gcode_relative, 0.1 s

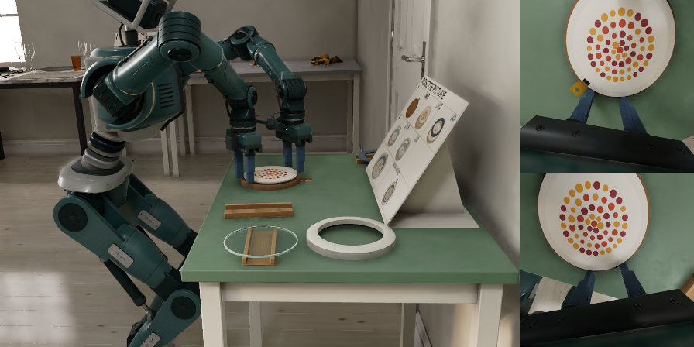R 353 -177 30, -1 -1 -100, 57 -82 0, 47. L 481 -86 30, 1 1 -100, -59 81 0, 46. Base. Camera 526 -1572 468, -9 95 -29, 100 8 -4

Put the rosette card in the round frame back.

T1 G91 G1 X-1.1 Y-0.3 Z-0.4 A0.0 B0.0 C0.0 S45.9
T2 G91 G1 X0.0 Y0.0 Z0.0 A0.0 B0.0 C0.0 S45.7
